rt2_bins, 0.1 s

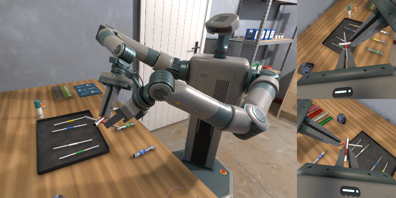R 616 -359 149, 62 0 -79, 0 -100 0, 14. L 651 -317 144, 0 -71 -70, -100 0 0, 7. Camera 1106 14 509, -84 -33 -43, -39 92 4

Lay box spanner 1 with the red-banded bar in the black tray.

0 128 128 128 128 128 128 255 128 128 128 128 128 128 199
